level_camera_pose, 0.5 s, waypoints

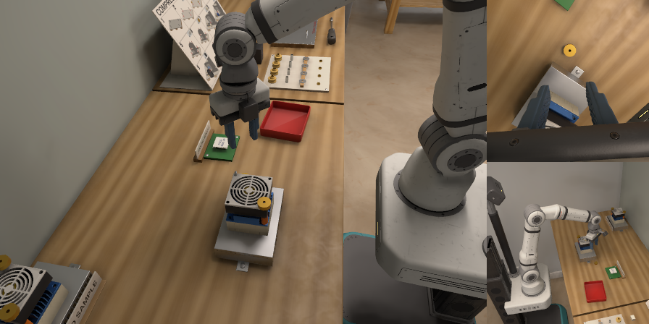R -30 489 557, 0 100 1, 88 0 48, 42. Camera 650, -4 71 70, 100 6 0
R493622389500600501588500548042

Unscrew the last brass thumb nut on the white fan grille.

R499618362500600500588500452042
